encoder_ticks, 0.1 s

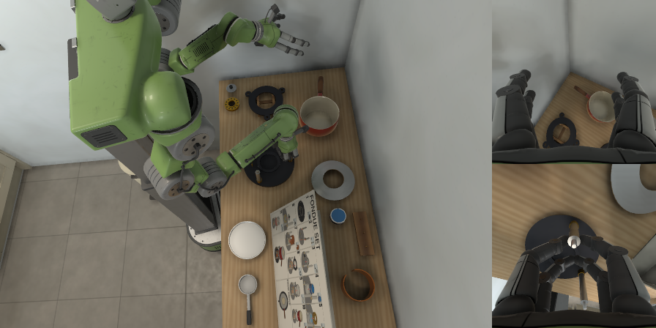R joints -22 -33 49 83 138 122 -122, 351 -86 865, -1 0 -100, 22 -98 0, 11, tips 18 -13 147, 18 14 146, -18 5 146, -18 -5 145. L joints -16 -61 70 116 127 91 -91, 457 200 1163, 79 21 -58, 26 -96 0, 126, tips 18 74 147, 18 -74 147, -18 -74 147, -18 74 147. Torso joints 816. Base. Camera 202 -607 2040, -1 40 -91, 96 -24 -11
1795,1667,2604,2988,3619,3433,659,11,18,-13,147,18,14,146,-18,5,146,-18,-5,145,1866,1359,2843,3371,3495,3084,1011,126,18,74,147,18,-74,147,-18,-74,147,-18,74,147,816,0,0,2048

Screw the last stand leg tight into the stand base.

1780,1699,2562,3011,3609,3450,985,0,18,13,132,18,-22,125,-18,-27,123,-18,27,123,1865,1359,2843,3369,3495,3084,1012,126,18,74,147,18,-74,147,-18,-74,147,-18,74,147,816,0,0,2048
